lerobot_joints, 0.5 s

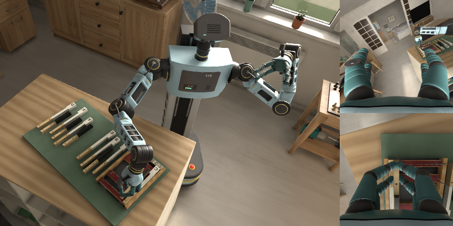R joints 69 37 -49 70 -136 101 -29, 630 -353 93, 25 -25 -94, -69 -72 1, 0, tips 19 -6 130, 19 6 130, -19 11 131, -19 -12 131. L joints 43 49 50 140 -69 97 -92, 279 258 440, 74 -67 -8, -63 -65 -42, 112, tips 19 66 131, 19 -66 131, -19 -66 131, -19 66 131. Torso joints 657. Base. Camera 1109 -341 1184, -63 14 -76, 8 99 12
{"right_j1.pos": 69.4, "right_j2.pos": 36.8, "right_j3.pos": -48.7, "right_j4.pos": 69.5, "right_j5.pos": -136.3, "right_j6.pos": 100.6, "right_j7.pos": -29.4, "right_grip.pos": 0, "right_thumb_x.pos": 19.0, "right_thumb_y.pos": -6.0, "right_thumb_z.pos": 129.9, "right_index_x.pos": 18.6, "right_index_y.pos": 5.9, "right_index_z.pos": 130.2, "right_middle_x.pos": -18.6, "right_middle_y.pos": 11.0, "right_middle_z.pos": 131.3, "right_ring_x.pos": -18.6, "right_ring_y.pos": -11.5, "right_ring_z.pos": 130.8, "left_j1.pos": 43.3, "left_j2.pos": 48.9, "left_j3.pos": 50.5, "left_j4.pos": 140.3, "left_j5.pos": -68.9, "left_j6.pos": 97.4, "left_j7.pos": -91.7, "left_grip.pos": 100, "left_thumb_x.pos": 18.6, "left_thumb_y.pos": 66.1, "left_thumb_z.pos": 131.0, "left_index_x.pos": 18.6, "left_index_y.pos": -66.2, "left_index_z.pos": 131.0, "left_middle_x.pos": -18.6, "left_middle_y.pos": -66.2, "left_middle_z.pos": 131.0, "left_ring_x.pos": -18.6, "left_ring_y.pos": 66.2, "left_ring_z.pos": 131.0, "t1.pos": 657.1, "forward.pos": 0.0, "left.pos": 0.0, "turn_left.pos": 0.0}

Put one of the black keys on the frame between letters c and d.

{"right_j1.pos": 68.1, "right_j2.pos": 37.1, "right_j3.pos": -48.9, "right_j4.pos": 69.9, "right_j5.pos": -136.4, "right_j6.pos": 99.4, "right_j7.pos": -28.9, "right_grip.pos": 0, "right_thumb_x.pos": 18.9, "right_thumb_y.pos": 8.0, "right_thumb_z.pos": 122.0, "right_index_x.pos": 18.6, "right_index_y.pos": -16.1, "right_index_z.pos": 117.2, "right_middle_x.pos": -18.6, "right_middle_y.pos": -14.2, "right_middle_z.pos": 117.3, "right_ring_x.pos": -18.6, "right_ring_y.pos": 11.7, "right_ring_z.pos": 118.7, "left_j1.pos": 43.3, "left_j2.pos": 48.9, "left_j3.pos": 50.5, "left_j4.pos": 140.3, "left_j5.pos": -68.9, "left_j6.pos": 97.4, "left_j7.pos": -91.7, "left_grip.pos": 100, "left_thumb_x.pos": 18.6, "left_thumb_y.pos": 66.1, "left_thumb_z.pos": 131.0, "left_index_x.pos": 18.6, "left_index_y.pos": -66.2, "left_index_z.pos": 131.0, "left_middle_x.pos": -18.6, "left_middle_y.pos": -66.2, "left_middle_z.pos": 131.0, "left_ring_x.pos": -18.6, "left_ring_y.pos": 66.2, "left_ring_z.pos": 131.0, "t1.pos": 657.1, "forward.pos": 0.0, "left.pos": 0.0, "turn_left.pos": 0.0}
